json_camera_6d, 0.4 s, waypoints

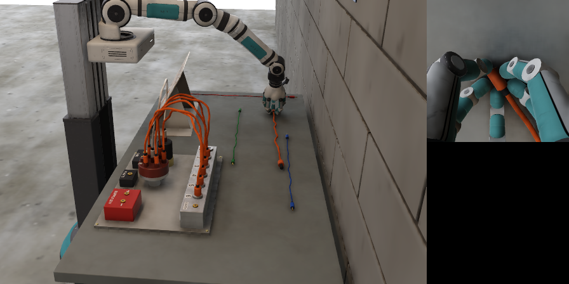R 288 -153 2268, 2 75 66, -7 66 -75, 25, tips 0 -24 147, 16 -6 147, 12 15 146, -11 14 146, -17 -5 147. Base. Camera 832, 0 -91 -42
{"arm": {"position": [0.288, -0.153, 2.268], "rotation": [0.997, 0.032, -0.066, -0.071, 0.659, -0.748], "gripper": 0.025, "thumb": [0.000, -0.024, 0.147], "index": [0.016, -0.006, 0.147], "middle": [0.012, 0.015, 0.146], "ring": [-0.011, 0.014, 0.146], "little": [-0.017, -0.005, 0.147]}, "base": [0.000, 0.000, 0.000]}

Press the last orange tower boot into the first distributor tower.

{"arm": {"position": [0.287, -0.149, 2.263], "rotation": [0.997, 0.037, -0.064, -0.065, 0.859, -0.507], "gripper": 0.021, "thumb": [0.000, -0.019, 0.145], "index": [0.007, -0.003, 0.143], "middle": [0.009, 0.013, 0.144], "ring": [-0.009, 0.012, 0.144], "little": [-0.007, -0.003, 0.143]}, "base": [0.000, 0.000, 0.001]}
